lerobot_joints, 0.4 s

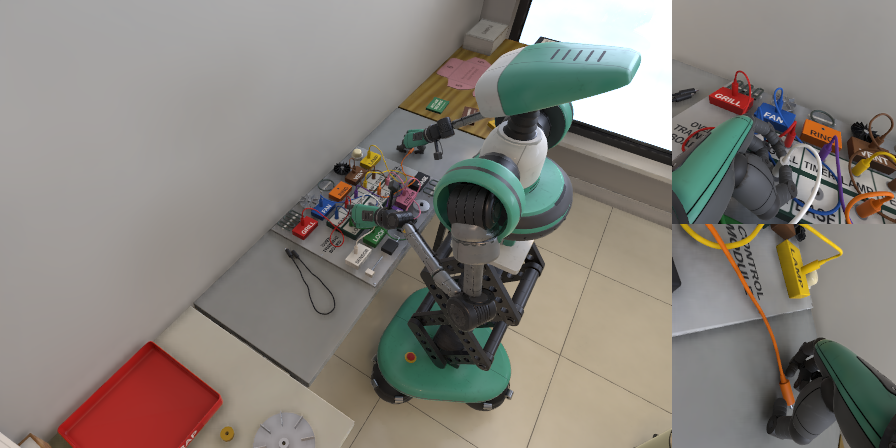R joints 7 75 -40 112 14 -36 29, 434 -372 819, 21 -39 -90, 88 47 0, 17, tips 17 24 106, 17 69 107, 6 43 74, -10 41 66, -21 39 60. L joints -20 13 -24 124 -20 -42 89, 407 53 874, 44 -63 -64, -82 -57 0, 1, tips 18 -35 106, 20 -57 108, 7 -45 62, -10 -43 55, -22 -42 50. Torso joints 323. Base. Camera -98 951 1942, 37 -55 -75, -83 -56 0
{"right_j1.pos": 6.9, "right_j2.pos": 75.3, "right_j3.pos": -39.7, "right_j4.pos": 111.8, "right_j5.pos": 14.5, "right_j6.pos": -35.7, "right_j7.pos": 29.1, "right_grip.pos": 18, "right_thumb_x.pos": 17.0, "right_thumb_y.pos": 24.2, "right_thumb_z.pos": 106.4, "right_index_x.pos": 17.0, "right_index_y.pos": 69.2, "right_index_z.pos": 107.4, "right_middle_x.pos": 6.2, "right_middle_y.pos": 43.5, "right_middle_z.pos": 74.3, "right_ring_x.pos": -9.8, "right_ring_y.pos": 40.5, "right_ring_z.pos": 65.7, "right_little_x.pos": -21.0, "right_little_y.pos": 39.3, "right_little_z.pos": 59.6, "left_j1.pos": -19.7, "left_j2.pos": 13.3, "left_j3.pos": -24.3, "left_j4.pos": 124.3, "left_j5.pos": -20.0, "left_j6.pos": -42.4, "left_j7.pos": 88.7, "left_grip.pos": 1, "left_thumb_x.pos": 18.0, "left_thumb_y.pos": -34.8, "left_thumb_z.pos": 106.0, "left_index_x.pos": 19.9, "left_index_y.pos": -57.5, "left_index_z.pos": 108.4, "left_middle_x.pos": 6.6, "left_middle_y.pos": -45.1, "left_middle_z.pos": 62.4, "left_ring_x.pos": -9.8, "left_ring_y.pos": -43.0, "left_ring_z.pos": 55.5, "left_little_x.pos": -22.0, "left_little_y.pos": -42.4, "left_little_z.pos": 50.3, "t1.pos": 322.7, "forward.pos": 0.0, "left.pos": 0.0, "turn_left.pos": 0.0}

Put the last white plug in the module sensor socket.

{"right_j1.pos": 7.0, "right_j2.pos": 75.2, "right_j3.pos": -39.7, "right_j4.pos": 111.7, "right_j5.pos": 14.6, "right_j6.pos": -35.9, "right_j7.pos": 28.8, "right_grip.pos": 11, "right_thumb_x.pos": 18.0, "right_thumb_y.pos": 29.2, "right_thumb_z.pos": 106.4, "right_index_x.pos": 18.0, "right_index_y.pos": 64.2, "right_index_z.pos": 107.4, "right_middle_x.pos": 6.2, "right_middle_y.pos": 43.5, "right_middle_z.pos": 74.5, "right_ring_x.pos": -9.8, "right_ring_y.pos": 40.5, "right_ring_z.pos": 65.7, "right_little_x.pos": -20.7, "right_little_y.pos": 39.3, "right_little_z.pos": 59.8, "left_j1.pos": -19.1, "left_j2.pos": 13.9, "left_j3.pos": -24.6, "left_j4.pos": 125.1, "left_j5.pos": -19.5, "left_j6.pos": -46.3, "left_j7.pos": 87.1, "left_grip.pos": 0, "left_thumb_x.pos": 18.7, "left_thumb_y.pos": -46.1, "left_thumb_z.pos": 100.6, "left_index_x.pos": 20.9, "left_index_y.pos": -46.0, "left_index_z.pos": 101.6, "left_middle_x.pos": 6.6, "left_middle_y.pos": -45.1, "left_middle_z.pos": 62.3, "left_ring_x.pos": -9.9, "left_ring_y.pos": -42.3, "left_ring_z.pos": 55.9, "left_little_x.pos": -21.7, "left_little_y.pos": -42.4, "left_little_z.pos": 50.2, "t1.pos": 322.5, "forward.pos": 0.0, "left.pos": 0.0, "turn_left.pos": 0.0}
